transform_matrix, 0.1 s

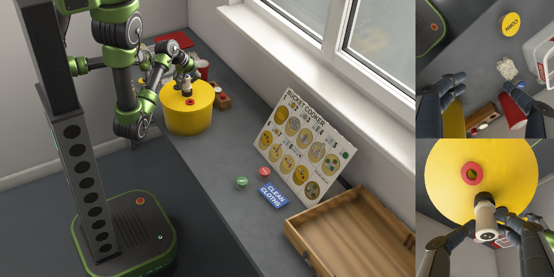R 415 23 1036, 17 36 -92, -86 50 3, 26, tips 0 -21 144, 12 23 146, -12 22 146. L 359 279 918, 34 7 -94, 64 71 28, 65, tips 0 41 145, 12 -40 147, -12 -40 147. Base. Camera -252 -1405 2152, 35 65 -68, 88 -48 -1
right matrix: -0.474 -0.863 0.174 0.415 -0.787 0.504 0.357 0.023 -0.396 0.032 -0.918 1.036; gripper: 0.026; thumb: 0.000 -0.021 0.144; index: 0.012 0.023 0.146; middle: -0.012 0.022 0.146
left matrix: -0.688 0.641 0.342 0.359 0.698 0.713 0.068 0.279 -0.200 0.285 -0.937 0.918; gripper: 0.065; thumb: 0.000 0.041 0.145; index: 0.012 -0.040 0.147; middle: -0.012 -0.040 0.147
base: 0.000 0.000 0.000

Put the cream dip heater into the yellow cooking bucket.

right matrix: -0.474 -0.863 0.175 0.415 -0.787 0.504 0.356 0.022 -0.395 0.031 -0.918 1.022; gripper: 0.012; thumb: 0.000 0.005 0.132; index: 0.012 -0.003 0.136; middle: -0.012 -0.001 0.137
left matrix: -0.688 0.641 0.341 0.359 0.698 0.713 0.068 0.279 -0.200 0.285 -0.938 0.918
